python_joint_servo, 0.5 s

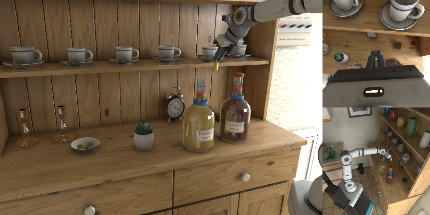R joints 45 5 96 4 38 -7, 479 -409 370, 49 -43 -76, -65 -76 1, 6. Torso joints 567. Base. Camera 340 780 521, 30 -90 -31, -95 -31 1
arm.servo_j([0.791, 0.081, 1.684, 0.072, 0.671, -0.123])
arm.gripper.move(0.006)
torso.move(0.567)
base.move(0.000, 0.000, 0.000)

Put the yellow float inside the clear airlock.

arm.servo_j([0.565, -0.008, 1.775, -0.085, 0.682, 0.119])
arm.gripper.move(0.005)
